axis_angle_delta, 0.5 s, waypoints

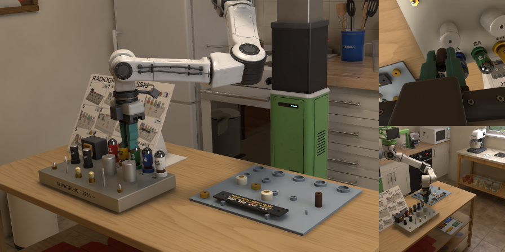R 804 -12 157, 0 0 -100, -13 -99 0, 16. Base. Camera 1754 1078 608, -71 -65 -27, -66 75 -5

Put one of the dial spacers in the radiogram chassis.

position: 6.4 -19.2 -0.6; rotation: -0.02 -0.02 1.00 5.8; gripper: 1.3
base: 0.0 0.0 0.0
